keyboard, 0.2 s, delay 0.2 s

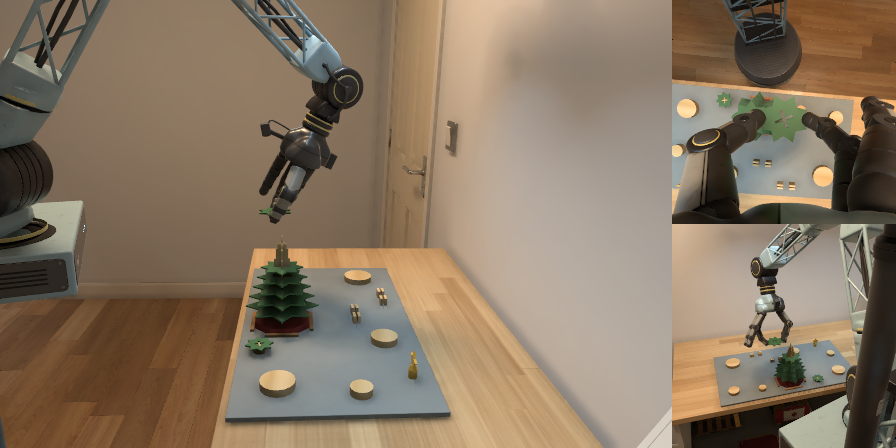R -116 289 1079, -43 90 -5, -12 0 99, 48, tips 0 -37 176, 30 106 171, 0 35 178, -30 106 171. Camera 529, 1 29 96, 100 -3 0

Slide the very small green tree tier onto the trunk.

> d7 f8 s25 i1 e8 x15
